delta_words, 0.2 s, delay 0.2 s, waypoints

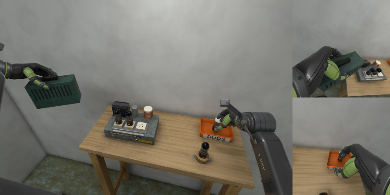R 296 492 489, -33 88 33, 55 -10 83, 50, tips 15 14 124, 24 80 126, 6 79 125, -10 40 66, -21 40 59. L -410 317 581, 70 71 1, 0 1 -100, 60, tips 15 -9 125, 21 -85 125, 4 -83 125, -13 -81 122, -28 -86 110. Base. Camera 1443, -2 58 82, 100 3 0

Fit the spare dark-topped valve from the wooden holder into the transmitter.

R left 33 up 8 near 41 tipnear 6 ccw 13 tipright 10t500500500i500500500m500500500r500500499l499500499 L right 0 close 15t507435469i500539491m501521495r501508499l500499500 B500500500
